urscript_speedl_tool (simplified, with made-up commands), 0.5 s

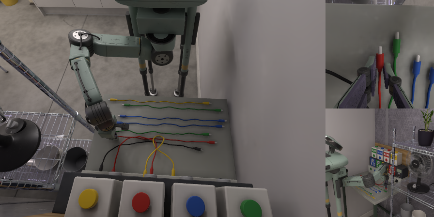R -243 768 248, -7 100 0, 4 0 100, 12. Base. Camera 802, -2 89 45, 100 2 0

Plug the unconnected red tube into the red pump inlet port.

speedl(in_tool([-0.002, 0.047, -0.201, 0.06, 0.00, -0.80]), a=5)
rq_move(254)
set_base([0.000, 0.000, 0.000])
